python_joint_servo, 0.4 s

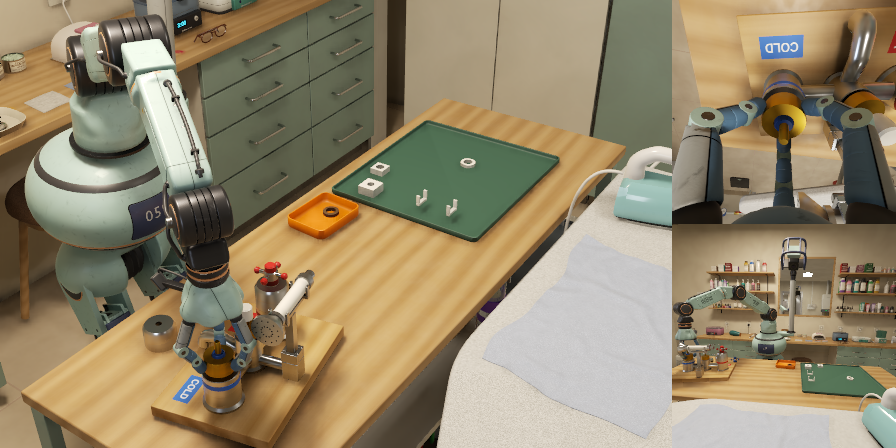R joints 30 57 56 3 64 -102, 575 -332 111, 0 0 -100, 33 94 0, 42, tips 0 -30 146, 25 15 146, -25 14 146. Torso joints 317. Base. Camera 1333 -1040 996, -51 67 -54, 81 59 -2
arm.servo_j([0.522, 0.998, 0.970, 0.046, 1.111, -1.774])
arm.gripper.move(0.042)
arm.move_thumb(0.000, -0.030, 0.146)
arm.move_index(0.025, 0.015, 0.146)
arm.move_middle(-0.025, 0.014, 0.146)
torso.move(0.317)
base.move(0.000, 0.000, 0.000)

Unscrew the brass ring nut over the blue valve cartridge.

arm.servo_j([0.523, 1.002, 0.962, 0.046, 1.115, -1.745])
arm.gripper.move(0.028)
arm.move_thumb(0.000, -0.029, 0.146)
arm.move_index(0.024, 0.015, 0.146)
arm.move_middle(-0.024, 0.014, 0.146)
